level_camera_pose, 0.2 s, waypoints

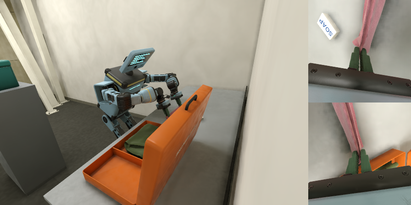R 73 582 1098, 35 91 -21, 74 -41 -53, 8. L 204 583 1288, 35 91 -22, -74 41 54, 5. Base. Camera 678, -3 39 92, 100 7 0
R518645525535591479574459447008 L551646572535591478426541554005 B500500500

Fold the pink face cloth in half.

R515649526538589476573455448007 L548649574538589476428545553000
